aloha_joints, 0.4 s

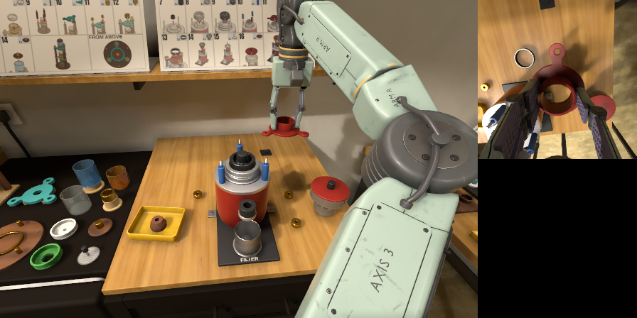R joints 48 116 -77 62 -72 112 -155, 785 -131 217, 1 -1 -100, -7 -100 0, 47. Torso joints 619. Base. Head -1 35. Camera 244 -2 476, 82 -1 -57, -2 -100 0
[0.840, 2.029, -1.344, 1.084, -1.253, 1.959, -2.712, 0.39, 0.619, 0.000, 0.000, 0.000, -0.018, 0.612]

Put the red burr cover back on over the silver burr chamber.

[0.955, 2.071, -1.220, 1.429, -1.088, 1.943, -2.516, 0.31, 0.619, 0.000, 0.000, 0.000, -0.020, 0.611]
